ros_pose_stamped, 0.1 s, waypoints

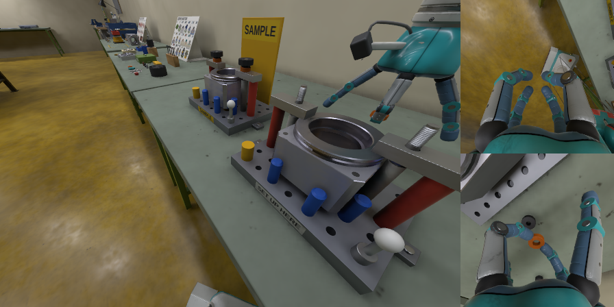R 471 -145 900, 1 0 -100, 89 -45 1, 19, tips 0 -17 110, 83 0 118, 0 16 110, -85 0 117. L 313 444 1109, 0 0 -100, 88 -47 0, 24, tips 0 19 123, 19 0 123, 0 -19 123, -19 0 124. Base. Camera 157 26 1033, 71 23 -66, 31 -95 0
right_pose: {position: {x: 0.4709, y: -0.1451, z: 0.9000}, orientation: {x: 0.851, y: 0.525, z: 0.003, w: 0.004}}
right_gripper: {position: 0.0194}
right_thumb: {thumb_x: 0.0000, thumb_y: -0.0173, thumb_z: 0.1102}
right_index: {index_x: 0.0831, index_y: 0.0000, index_z: 0.1185}
right_middle: {middle_x: 0.0000, middle_y: 0.0155, middle_z: 0.1102}
right_ring: {ring_x: -0.0853, ring_y: 0.0000, ring_z: 0.1167}
left_pose: {position: {x: 0.3134, y: 0.4438, z: 1.1094}, orientation: {x: 0.857, y: 0.516, z: 0.002, w: 0.001}}
left_gripper: {position: 0.0242}
left_thumb: {thumb_x: 0.0000, thumb_y: 0.0189, thumb_z: 0.1228}
left_index: {index_x: 0.0189, index_y: 0.0000, index_z: 0.1234}
left_middle: {middle_x: 0.0000, middle_y: -0.0187, middle_z: 0.1229}
left_ring: {ring_x: -0.0193, ring_y: 0.0000, ring_z: 0.1235}
base: {forward: 0.0000, left: 0.0000, turn_left: 0.000}

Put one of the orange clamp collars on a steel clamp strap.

right_pose: {position: {x: 0.4045, y: -0.1350, z: 0.9400}, orientation: {x: 0.858, y: 0.513, z: -0.002, w: -0.002}}
right_gripper: {position: 0.0055}
right_thumb: {thumb_x: 0.0000, thumb_y: -0.0147, thumb_z: 0.1084}
right_index: {index_x: 0.0809, index_y: 0.0000, index_z: 0.1200}
right_middle: {middle_x: 0.0000, middle_y: 0.0106, middle_z: 0.1075}
right_ring: {ring_x: -0.0776, ring_y: 0.0000, ring_z: 0.1207}
left_pose: {position: {x: 0.3130, y: 0.4435, z: 1.1097}, orientation: {x: 0.858, y: 0.514, z: 0.003, w: 0.000}}
left_gripper: {position: 0.0247}
left_thumb: {thumb_x: 0.0000, thumb_y: 0.0190, thumb_z: 0.1228}
left_index: {index_x: 0.0191, index_y: 0.0000, index_z: 0.1234}
left_middle: {middle_x: 0.0000, middle_y: -0.0188, middle_z: 0.1229}
left_ring: {ring_x: -0.0194, ring_y: 0.0000, ring_z: 0.1235}
base: {forward: 0.0000, left: -0.0001, turn_left: 0.001}
